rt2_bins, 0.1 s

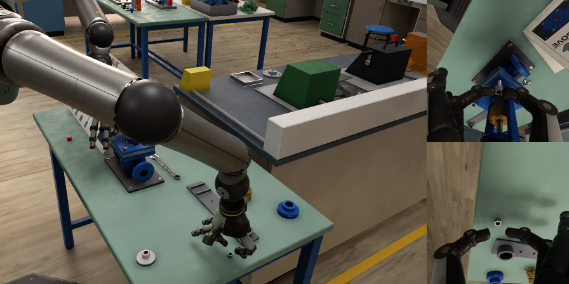R 494 -475 28, 15 7 -99, -33 94 1, 24, tips 0 -21 129, 23 102 129, 0 20 131, -23 102 129. L 393 37 135, 9 -16 -98, 79 62 -3, 9, tips 0 16 129, 23 -90 138, 0 -11 131, -23 -90 138. Base. Camera -9 -1039 778, 51 70 -50, 83 -56 7

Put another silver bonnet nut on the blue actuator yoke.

0 128 128 128 128 128 128 208 128 128 128 128 128 128 128 128 128 128 128 128 128 129 127 128 128 128 255 128 128 128 128 128 128 128 128 128 128 128 128 128 128 128
